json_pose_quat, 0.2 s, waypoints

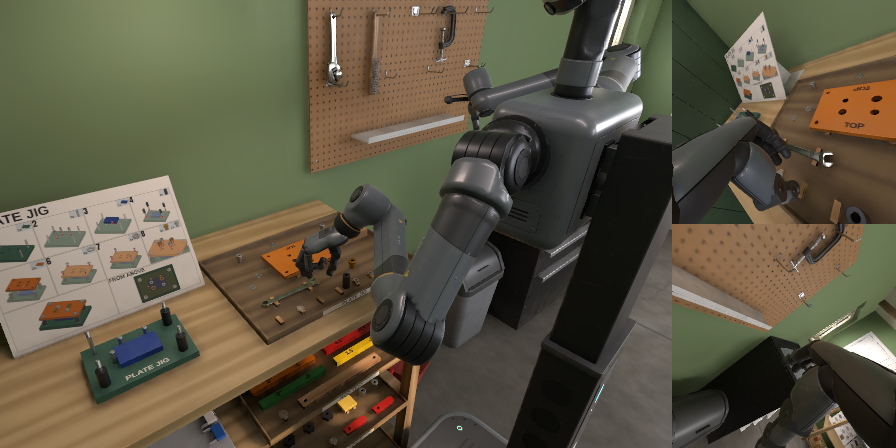R 474 -470 306, -5 -36 -93, 49 -82 29, 96, tips 17 -13 122, 29 106 123, 6 107 125, -18 107 121. L 410 290 90, 1 2 -100, -65 -76 -2, 32, tips 17 -22 123, 26 -71 125, 6 -71 125, -13 -40 67. Base. Camera -226 828 687, 64 -59 -49, -67 -74 1
{"right": {"position": [0.474, -0.470, 0.306], "rotation": [0.172, 0.951, 0.246, -0.071], "gripper": 0.096, "thumb": [0.017, -0.013, 0.122], "index": [0.029, 0.106, 0.123], "middle": [0.006, 0.107, 0.125], "ring": [-0.018, 0.107, 0.121]}, "left": {"position": [0.410, 0.290, 0.090], "rotation": [0.011, -0.937, 0.348, 0.000], "gripper": 0.032, "thumb": [0.017, -0.022, 0.123], "index": [0.026, -0.071, 0.125], "middle": [0.006, -0.071, 0.125], "ring": [-0.013, -0.040, 0.067]}, "base": [0.000, 0.000, 0.000]}

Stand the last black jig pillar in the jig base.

{"right": {"index": [0.029, 0.106, 0.124]}, "left": {"position": [0.405, 0.248, 0.086], "rotation": [0.006, -0.941, 0.339, 0.001], "thumb": [0.017, -0.023, 0.123]}}
